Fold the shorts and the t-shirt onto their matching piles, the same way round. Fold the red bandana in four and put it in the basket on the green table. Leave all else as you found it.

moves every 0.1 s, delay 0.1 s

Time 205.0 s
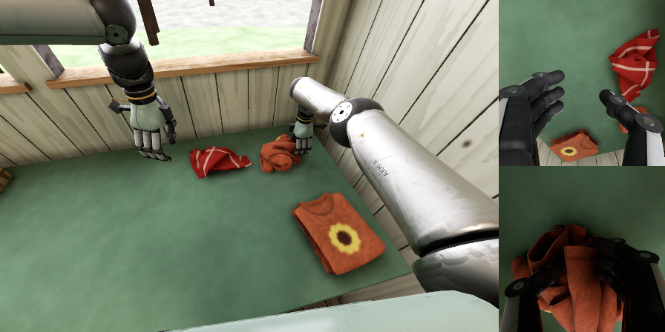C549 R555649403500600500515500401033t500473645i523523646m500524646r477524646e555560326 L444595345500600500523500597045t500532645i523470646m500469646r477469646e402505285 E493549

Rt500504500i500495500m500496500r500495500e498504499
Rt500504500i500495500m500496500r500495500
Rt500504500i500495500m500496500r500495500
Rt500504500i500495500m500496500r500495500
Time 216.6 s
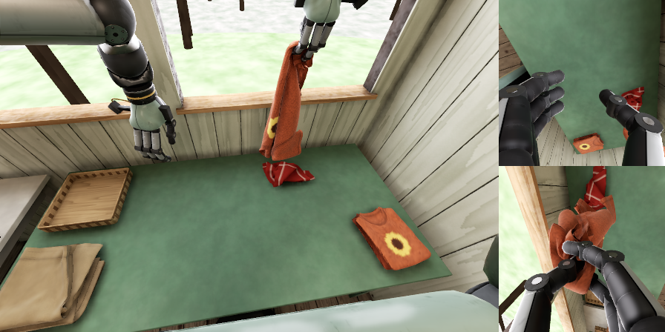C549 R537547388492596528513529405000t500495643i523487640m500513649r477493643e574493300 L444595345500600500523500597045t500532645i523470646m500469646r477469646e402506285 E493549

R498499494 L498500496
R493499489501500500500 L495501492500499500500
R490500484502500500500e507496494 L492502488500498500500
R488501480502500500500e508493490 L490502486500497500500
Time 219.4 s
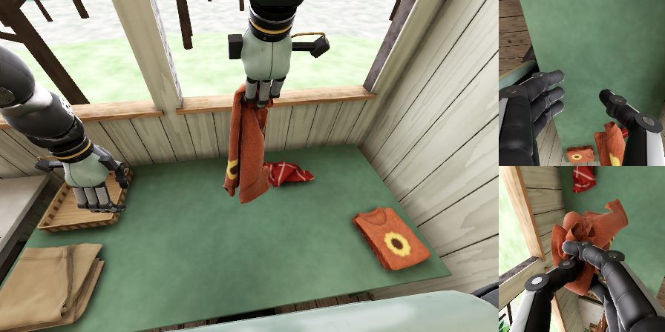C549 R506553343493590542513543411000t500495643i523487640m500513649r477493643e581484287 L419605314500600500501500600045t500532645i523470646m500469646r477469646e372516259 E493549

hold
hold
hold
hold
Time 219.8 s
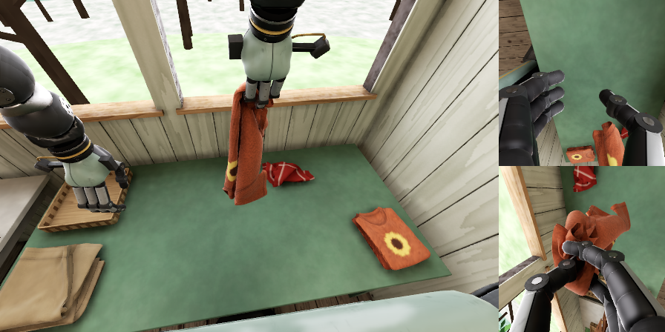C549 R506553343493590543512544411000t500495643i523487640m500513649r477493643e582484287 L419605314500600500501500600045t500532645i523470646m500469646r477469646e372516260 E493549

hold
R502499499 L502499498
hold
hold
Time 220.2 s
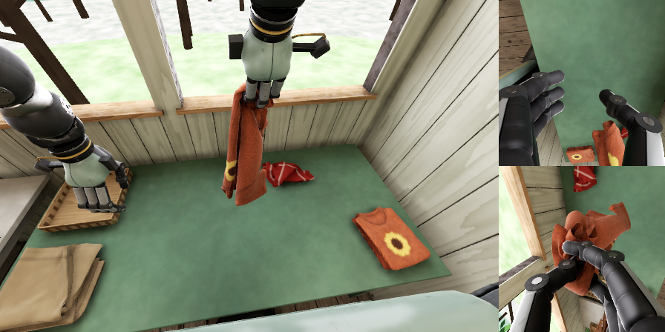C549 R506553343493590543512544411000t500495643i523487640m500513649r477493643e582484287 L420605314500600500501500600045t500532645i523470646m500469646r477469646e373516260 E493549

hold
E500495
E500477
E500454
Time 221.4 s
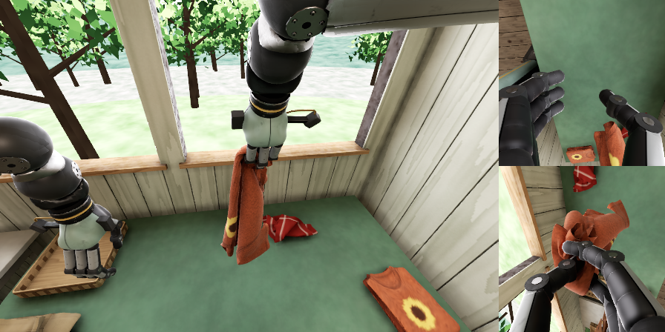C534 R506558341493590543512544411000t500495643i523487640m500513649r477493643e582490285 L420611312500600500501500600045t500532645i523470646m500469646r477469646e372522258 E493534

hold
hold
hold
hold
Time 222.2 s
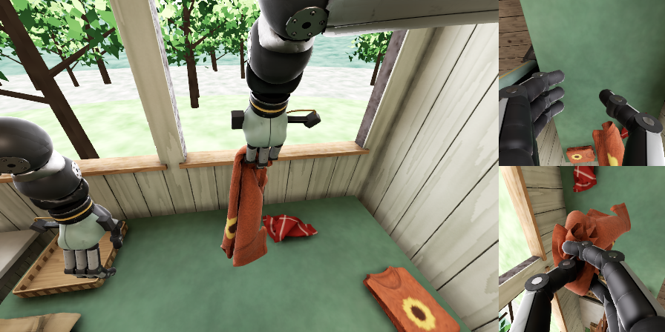C534 R506558341493590543512544411000t500495643i523487640m500513649r477493643e582490285 L420611312500600500501500600045t500532645i523470646m500469646r477469646e372522258 E493534

hold
hold
hold
hold
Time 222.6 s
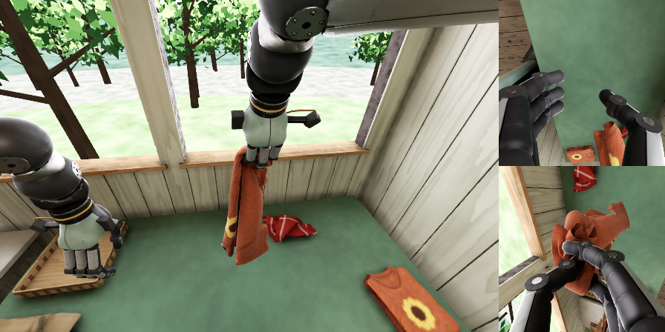C534 R506558341493590543512544411000t500495643i523487640m500513649r477493643e582490285 L420611312500600500501500600045t500532645i523470646m500469646r477469646e372522258 E493534

hold
hold
hold
hold
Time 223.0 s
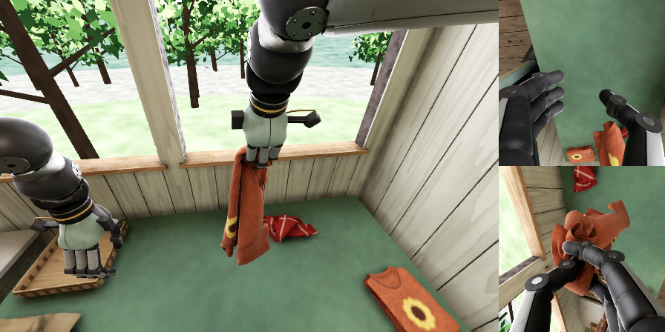C534 R506558341493590543512544411000t500495643i523487640m500513649r477493643e582490285 L420611312500600500501500600045t500532645i523470646m500469646r477469646e372522258 E493534

hold
hold
hold
hold
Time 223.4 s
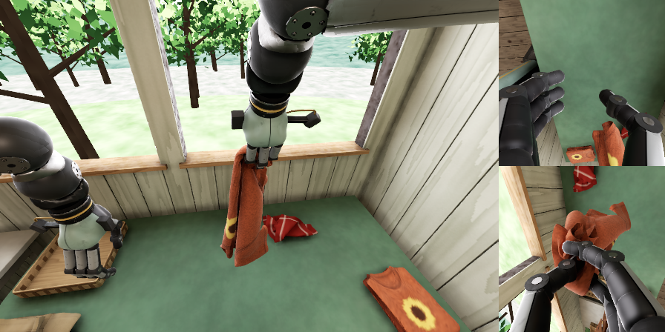C534 R506558341493590543512544411000t500495643i523487640m500513649r477493643e582490285 L420611312500600500501500600045t500532645i523470646m500469646r477469646e372522258 E493534

hold
hold
hold
hold
hold
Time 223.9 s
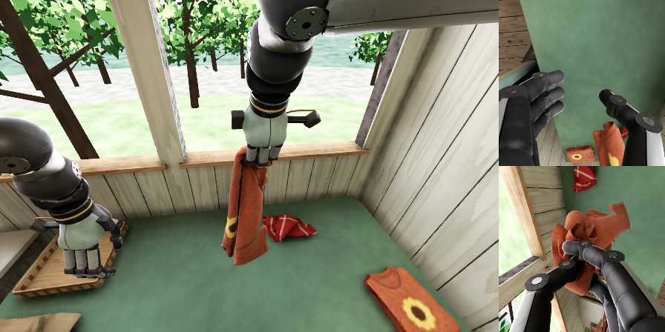C534 R506558341493590543512544411000t500495643i523487640m500513649r477493643e582490285 L420611312500600500501500600045t500532645i523470646m500469646r477469646e372522258 E493534

hold
hold
hold
hold
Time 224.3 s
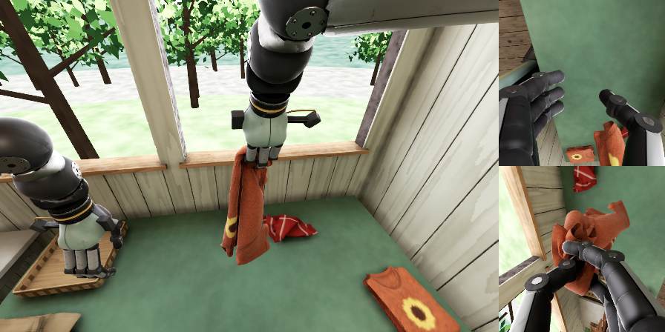C534 R506558341493590543512544411000t500495643i523487640m500513649r477493643e582490285 L420611312500600500501500600045t500532645i523470646m500469646r477469646e372522258 E493534

hold
R503498500 L503500501502503500500t500503500i500497500m500498500r500498500
R504497501501500500500 L506501504503506500500t500506500i500494500m500494500r500495500
R505496502 L509503508504508501500t500509500i500491500m500491500r500491500
R505495502501500500500 L511505510505511501500t500511500i500489500m500489500r500489500
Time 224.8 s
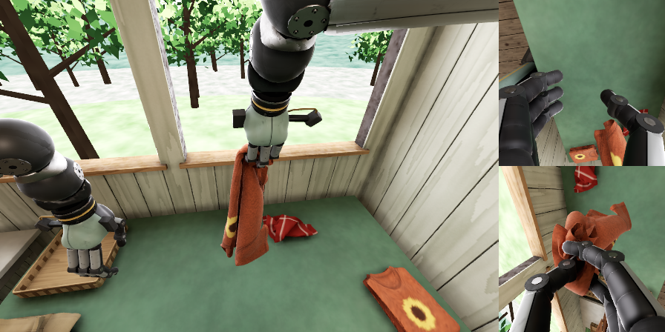C534 R507558342493590543512544411000t500495643i523487640m500513649r477493643e582490285 L421611313500600502505498600048t500534645i523468646m500468646r477468646e373522258 E493534

R506494504502500500500 L513506512506513501500t500511500i500489500m500490500r500489500
R506493505 L514506512507515500500m500493500r500493500
R506492504502500501500 L515505512507515500500i500496500
R506492504 L516506512507515500500
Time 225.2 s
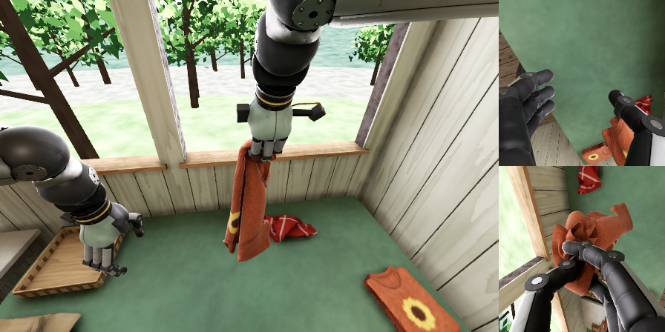C534 R509555344493589545512546412000t500495643i523487640m500513649r477493643e583490284 L426614319501599511527489596072t500546645i523455646m500456646r477455646e374522262 E493534

R507492504502500500500 L517506512507515501500e506499509
R507492505502500500500 L518505512507515501500e506499509
R507493505502500500500 L518504511508515500500e505501508
R506493505502500500500 L518505511508515500500
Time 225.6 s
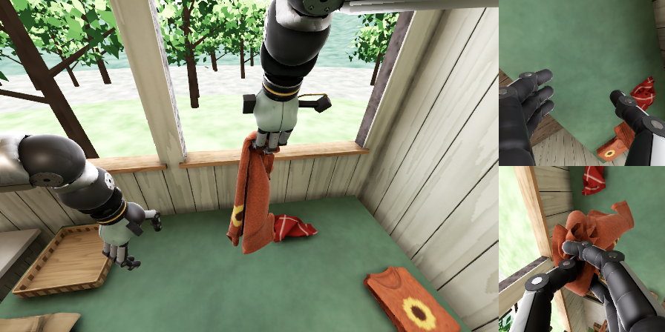C534 R511552347492588547512548413000t500496643i523487640m500513649r477493643e585490283 L433616325503598521548480586074t500547645i523455646m500455646r477455646e377522266 E493534

R506493505502500501500 L518505511508514501500
R506492505502500501500 L519505511508514501500
R507492505502500500500 L521505510508515500500
R507492505503500500500 L522504510508515500500
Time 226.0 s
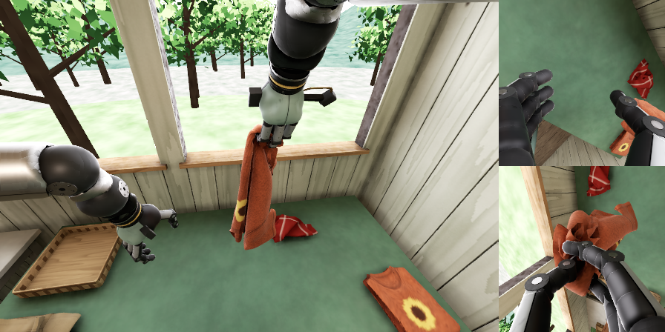C534 R514549349492586550512550414000t500496643i523487640m500513649r477493643e587490282 L442619331508595531566472570074t500547645i523455646m500455646r477455646e379523269 E493534

R506492505 L521504509508514501500
R507492505502500501500 L522503508508514501500
R507492505502500501500 L523503506508514501500
R507491506503500500500 L523502506509514501500e506503509
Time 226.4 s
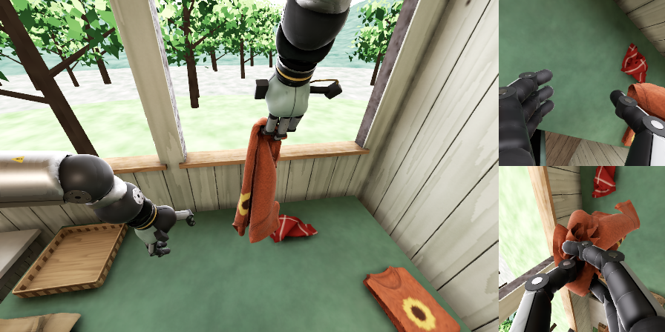C534 R516546352491585552512553416000t500496643i523487640m500513649r477493643e588490281 L451621336514591539579466550074t500547645i523455646m500455646r477455646e381525274 E493534

R507491506503500500500 L524502505510514501500e506503509
R507492505 L524502505510513501500e505505510
R507491505502500501500 L524502504509513501500e505507510
R507491506503500501500 L525501504509514501500e505508510
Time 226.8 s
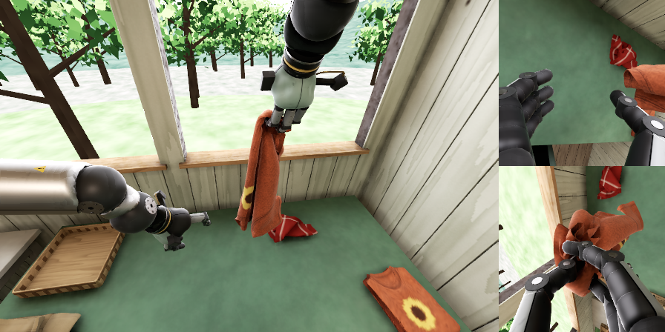C534 R519542356491583555512555418000t500496643i523487640m500513649r477493643e590490280 L461622339522585548588462528074t500547645i523455646m500455646r477455646e383526278 E493534

R507491507503500500500 L525500504510514500500e504507508
R507490507502500500500 L525500504510513500500e504509509
R508490507502500500500 L525500502511512501500e506510511
R509489508503500501500 L525500501512512502500e506510511
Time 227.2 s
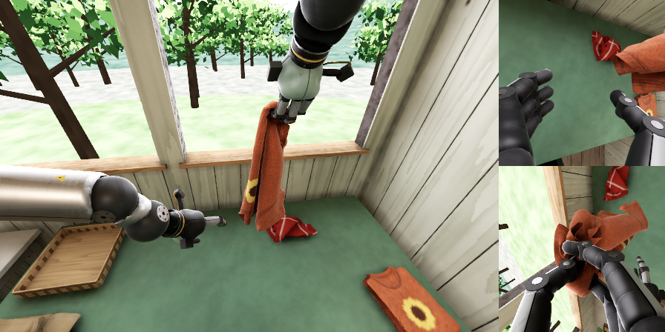C534 R522539359491581557511558419000t500496643i523487640m500513649r477493643e591490279 L472623341531578554592461504074t500547645i523455646m500455646r477455646e386529282 E493534

R509488509504500501500 L526498499512512502500e505510510
R509488508 L526498498512511501500e506510510
R508489507503500500500 L525498498512511501500
R507491506503500500500 L524497497513511501500
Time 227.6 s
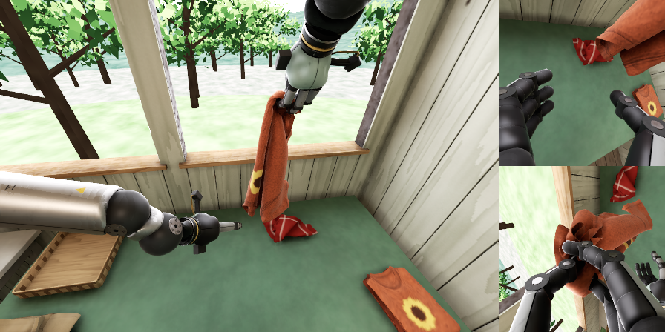C534 R526534364490579561511561422000t500496643i523487640m500513649r477493643e593490278 L483622341539569561592465481074t500547645i523455646m500455646r477455646e389533287 E493534

R505493504 L524496496514510502500
R504494503502500501500 L524496495514509502500
R503495502 L524495494514508503500
R503496501 L522495494514508503500e509513510
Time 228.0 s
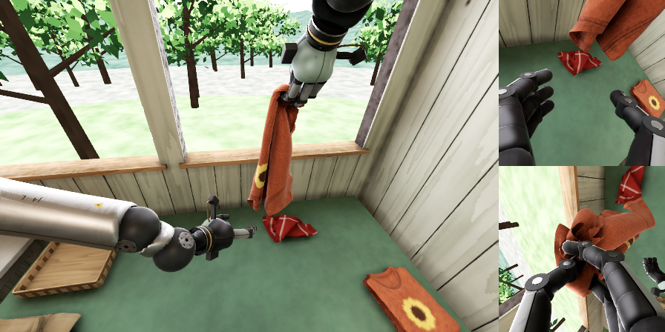C534 R528531366490577563511564424000t500496643i523487640m500513649r477493643e594491278 L494621340546557568589474462074t500547645i523455646m500455646r477455646e392539291 E493534

L520495492515507504500e509514510
L517494491515504504500e511515511
L513495491513503504500e511513510
R500499499 L509496493511502504500e512511508
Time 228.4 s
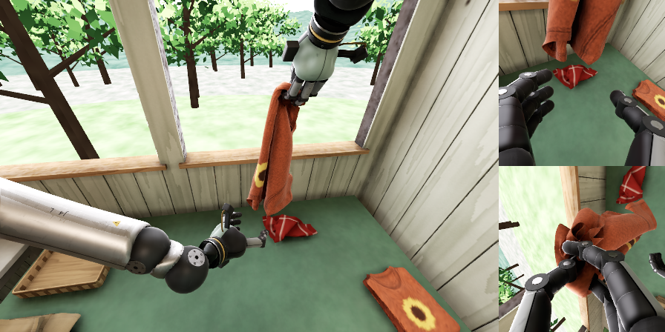C534 R528531367489577563511564424000t500496643i523487640m500513649r477493643e594491278 L502619338548545575586490451074t500547645i523455646m500455646r477455646e397544296 E493534

L507496494509502503500
L504497495506501502500
hold
hold
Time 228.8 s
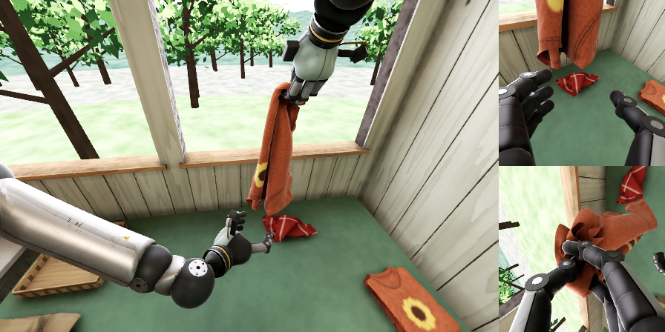C534 R528531367490577563511564424000t500496643i523487640m500513649r477493643e594491278 L505618336548540578586499448074t500547645i523455646m500455646r477455646e401547299 E493534

L500499499501500500500
hold
hold
hold
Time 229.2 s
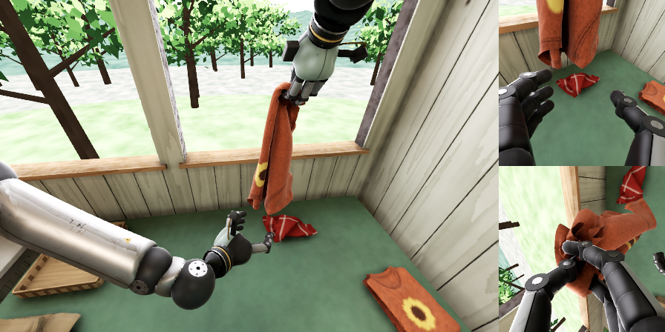C534 R528531367490577563511564424000t500496643i523487640m500513649r477493643e594491278 L505617336548539579586500449074t500547645i523455646m500455646r477455646e402547299 E493534

hold
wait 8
R498499498 L498500498
hold
hold
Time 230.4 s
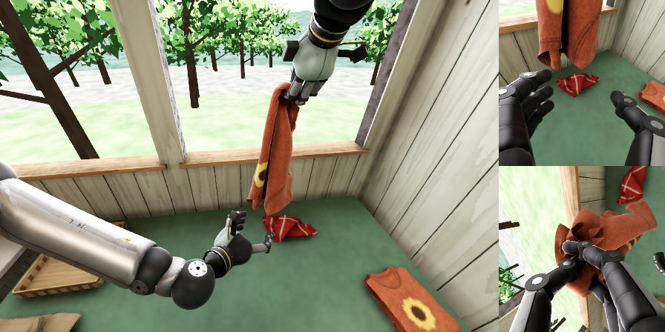C534 R528531367489577563511564424000t500496643i523487640m500513649r477493643e594491278 L504617336548539579586500448074t500547645i523455646m500455646r477455646e401547299 E493534

hold
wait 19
L501499500t500497500i500502500m500502500r500502500
L503499503500499500500t500494500i500505500m500506500r500506500
L505499505t500491500i500509500m500509500r500509500
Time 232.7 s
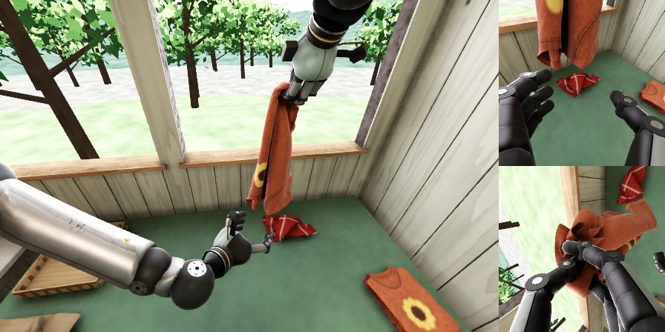C534 R528531367490577563511564424000t500496643i523487640m500513649r477493643e594491278 L504617336548539579586500448074t500547645i523455646m500455646r477455646e402547299 E493534

L506499507499498501500t500490500i500511500m500510500r500511500
L507499509i500504500m500503500r500503500
L507498510500498500500t500500501
L507499510500497500500t500499500i500502500m500502500r500502500
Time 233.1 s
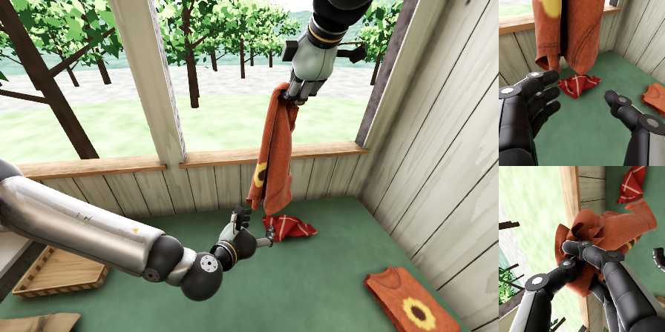C534 R528531367490577563511564424000t500496643i523487640m500513649r477493643e594491278 L507617340546540580587500450056t500538645i523464647m500464646r477465646e403548300 E493534

L507499510499497501500t500495500i500503500m500503500
L507498511499497501500t500484497i500508499m500508499r500508499
L507499510t500498500i500502500m500502500r500502500
L507499510500498500500
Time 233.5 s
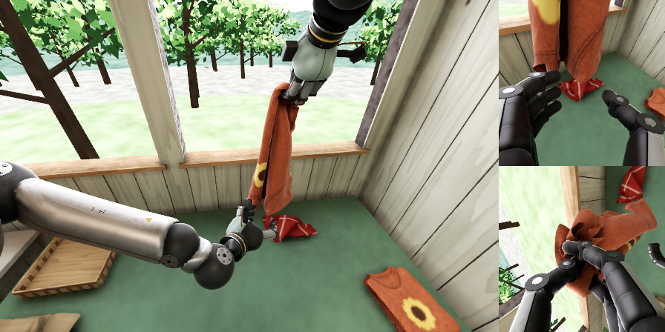C534 R528531367490577563511564424000t500496643i523487640m500513649r477493643e594491278 L510617345542540581589500454049t500533645i523467646m500467646r477467646e406553302 E493534

L507499511
L507499511
L507500510
L506500510
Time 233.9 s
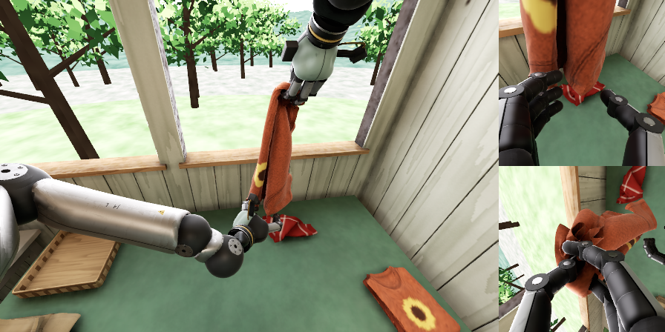C534 R528531367490577563511564424000t500496643i523487640m500513649r477493643e594491278 L513617349541540582590500455049t500534645i523467646m500467646r477467646e409555304 E493534

L507500510
L507500511
L506501511
L505501509
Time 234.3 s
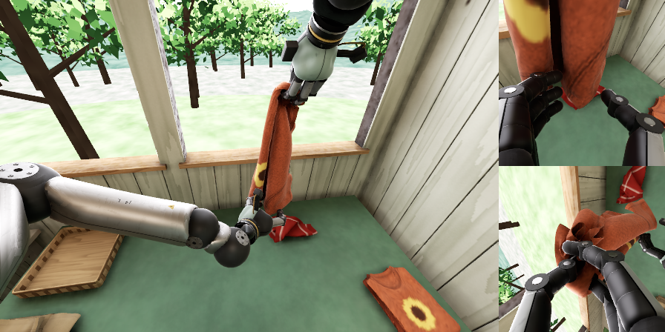C534 R528531367490577563511564424000t500496643i523487640m500513649r477493643e594491278 L517618355541541582590500455050t500535645i523467646m500467646r477467646e412555305 E493534

L504501507
L503500505
L502500503
hold
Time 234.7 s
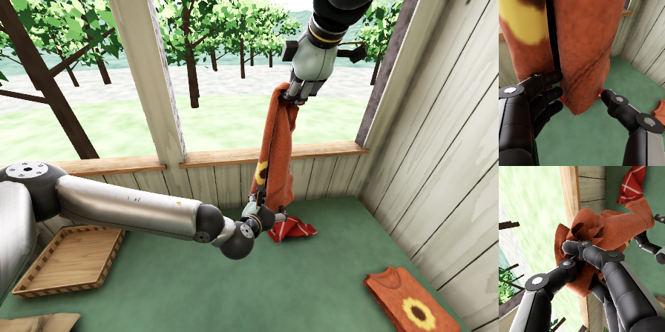C534 R528531367489577563511564424000t500496643i523487640m500513649r477493643e594491278 L519618359541541582590500455050t500535645i523467646m500467646r477467646e415555306 E493534

hold
hold
R499498498
hold
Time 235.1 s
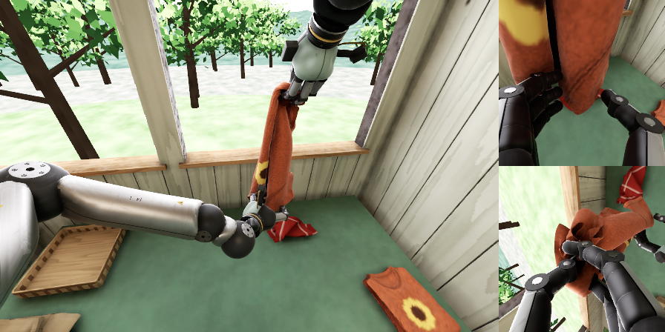C534 R528531367489577563511564424000t500496643i523487640m500513649r477493643e594491278 L519619360541541582590500455050t500535645i523467646m500467646r477467646e415555306 E493534

hold
hold
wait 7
L500499499t500499500i500501500m500501500r500501500
L500500500t500495500i500505500m500504500r500504500
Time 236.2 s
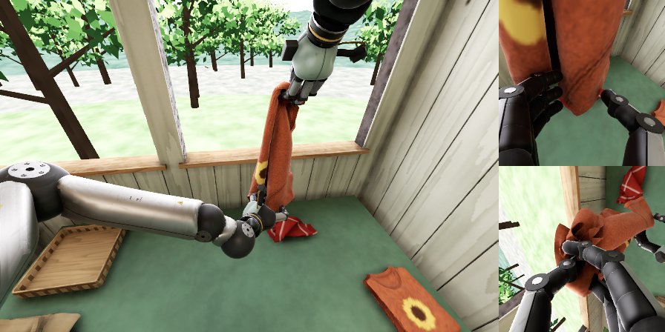C534 R528531367489577563511564424000t500496643i523487640m500513649r477493643e594491278 L519619360541540582590500455050t500535645i523467646m500467646r477467646e415555306 E493534

L500500501m500505500
L500500501t500495500i500505500r500505500
L501500500t500495500i500505500m500505500r500504500
L501500500t500495500i500505500m500505500r500504500
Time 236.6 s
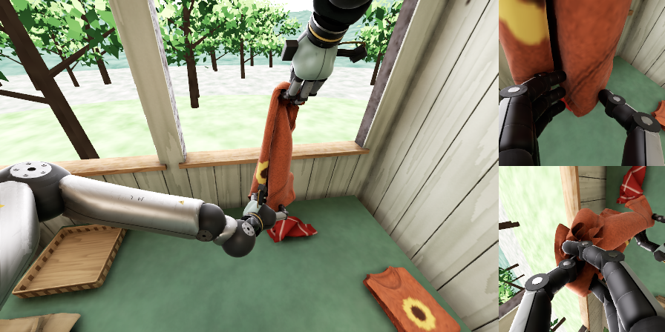C534 R528531367489577563511564424000t500496643i523487640m500513649r477493643e594491278 L519619361541540582590500455041t500530645i523472647m500472646r477471646e415555306 E493534

L500500500t500495500i500505500r500504500
L500500500t500495500i500505500m500504500r500504500
Lt500495500i500505500m500504500r500504500
Lt500495500i500505500m500504500r500504500
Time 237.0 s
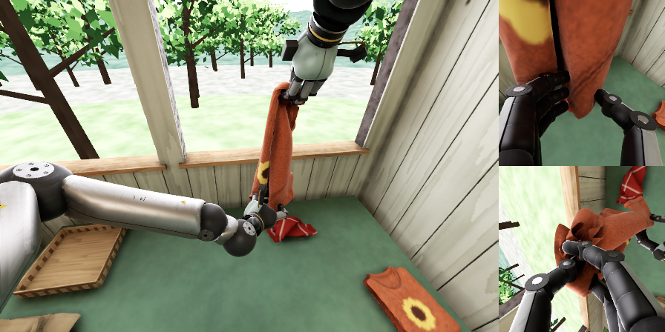C534 R528531367489577563511564424000t500496643i523487640m500513649r477493643e594491278 L520619361541541582589500455031t500525645i523478646m500476646r477476646e416555306 E493534

Lt500495500i500505500m500504500r500504500
Lt500495500i500505500m500504500r500504500
Lt500495500i500505500m500504500r500504500
Lt500495500i500505500m500504500r500504500
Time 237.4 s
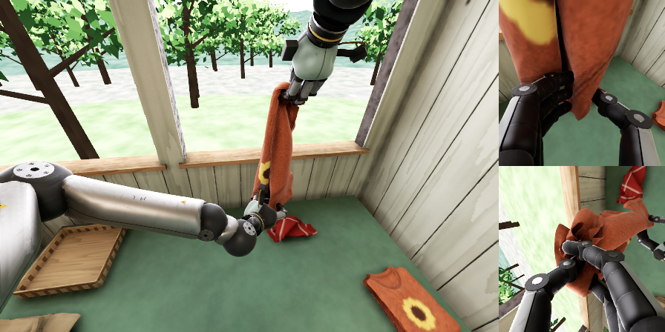C534 R528531367489577563511564424000t500496643i523487640m500513649r477493643e594491278 L520619361541541582589500455021t500520645i523483647m500481646r477480646e416556306 E493534

Lt500495500i500505500m500504500r500504500
Lt500495500i500505500m500504500r500504500
Lt500495500i500505500m500504500r500504500
Lt500495500i500505500m500504500r500504500
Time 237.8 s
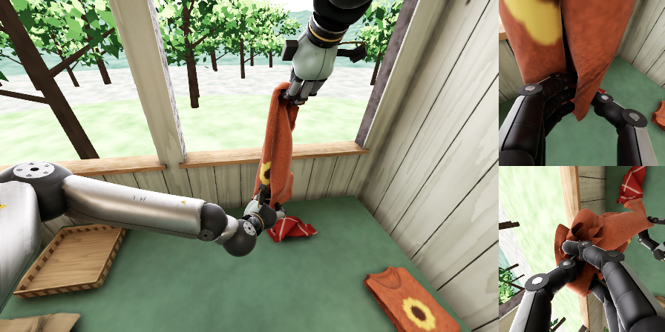C534 R528531367489577563511564424000t500496643i523487640m500513649r477493643e594491278 L520619361541540582590500455011t500514645i523489647m500485646r477485646e416556306 E493534

Lt500495500i500505500m500504500r500504500
Lt500495500i500505500m500504500r500504500
Lt500495500i500505500m500505500r500504500
Lt500495500i500505500m500505500r500504500
